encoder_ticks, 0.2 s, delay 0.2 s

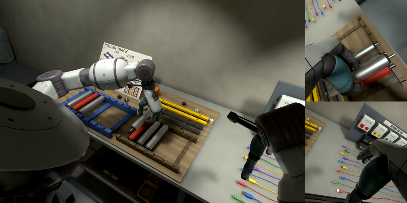R joints 105 59 -45 126 -111 102 -126, 635 -256 320, 0 0 -100, 100 0 0, 119, tips 21 -14 152, 30 130 154, 6 130 155. L joints 104 55 -65 108 91 -92 -26, 657 258 142, -9 38 -92, -22 89 39, 28, tips 22 -34 153, 30 -82 154, 5 -82 154. Torso joints 412. Base. Camera 128 -288 795, 59 55 -59, 72 -70 6
3238,2725,1536,3478,789,3203,617,119,21,-14,152,30,130,154,6,130,155,3227,2678,1309,3275,3084,1005,1757,28,22,-34,153,30,-82,154,5,-82,154,412,0,0,2048

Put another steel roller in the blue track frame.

3238,2725,1536,3478,789,3204,616,119,21,-14,152,30,130,154,6,130,155,3208,2793,1348,3283,3129,989,1661,13,24,-56,146,29,-67,150,6,-74,152,412,0,0,2048
